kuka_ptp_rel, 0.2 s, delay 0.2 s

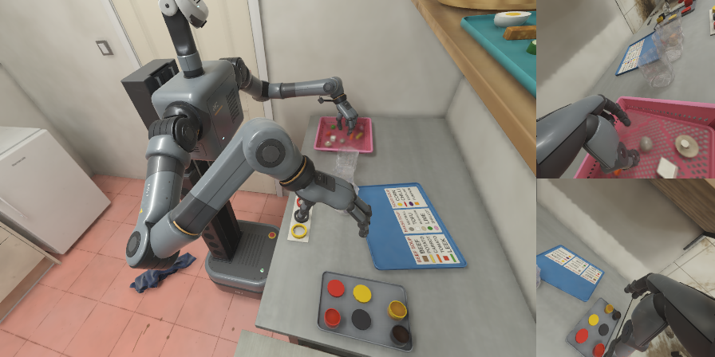R joints 11 66 17 129 67 -93 27, 500 -362 364, 1 0 -100, 100 8 1, 96, tips 17 -13 122, 29 106 123, 6 107 125, -18 107 121. L joints 1 50 1 103 69 -67 -31, 525 393 80, 0 0 -100, -79 61 0, 26, tips 17 -17 123, 26 -76 125, 6 -44 74, -13 -40 66. Torso joints 700. Base. Camera 503 -676 780, -27 67 -69, 96 25 -13

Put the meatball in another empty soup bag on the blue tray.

R: PTP_REL {A1 -0.05, A2 -0.02, A3 0.06, A4 0.02, A5 0.01, A6 -0.01, A7 -0.02}
L: PTP_REL {A1 -0.25, A2 -1.45, A3 -1.15, A4 -2.15, A5 -0.46, A6 2.37, A7 -2.15}
L: GRIP(25.5)
